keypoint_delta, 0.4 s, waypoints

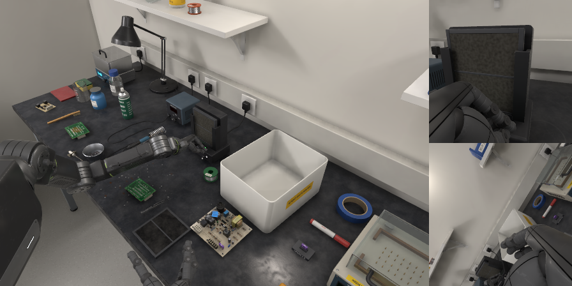R -97 474 289, -34 -13 93, 88 31 36, 81, tips 13 -10 103, 18 89 104, 3 90 105, -11 90 102, -24 88 86. L -55 782 921, 70 71 3, -14 18 -97, 0, tips 12 -38 100, 22 -40 105, 3 -39 104, -8 -35 50, -18 -34 46. Camera 858, -1 63 78, 100 1 0

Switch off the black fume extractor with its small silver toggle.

R500500500500500500500500500 L500534501501500499501500499t498502501i501498500m501499501r500500500l501500499
